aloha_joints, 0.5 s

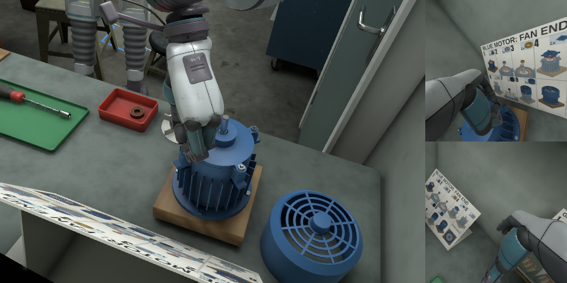R joints 84 37 -62 116 47 -97 64, 682 -70 364, 0 0 -100, 100 0 0, 119, tips 21 -14 152, 30 130 154, 6 130 155. L joints 73 56 -68 107 37 -84 79, 722 325 188, -1 0 -100, -87 -50 1, 0, tips 25 -45 133, 28 -70 135, 9 -56 80. Torso joints 539. Base. Camera 1102 328 621, -68 6 -73, -4 99 12
[1.275, 0.977, -1.188, 1.870, 0.648, -1.459, 1.382, 0.00, 0.025, -0.045, 0.133, 0.028, -0.070, 0.135, 0.009, -0.056, 0.080, 1.462, 0.650, -1.074, 2.016, 0.816, -1.692, 1.117, 1.00, 0.021, -0.014, 0.152, 0.030, 0.130, 0.154, 0.006, 0.130, 0.155, 0.539, 0.000, 0.000, 0.000]

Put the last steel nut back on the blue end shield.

[1.271, 0.975, -1.189, 1.868, 0.644, -1.455, 1.384, 0.00, 0.025, -0.049, 0.132, 0.028, -0.066, 0.133, 0.009, -0.056, 0.080, 1.462, 0.651, -1.074, 2.016, 0.816, -1.692, 1.117, 1.00, 0.021, -0.014, 0.152, 0.030, 0.130, 0.154, 0.006, 0.130, 0.155, 0.539, 0.000, 0.000, 0.000]
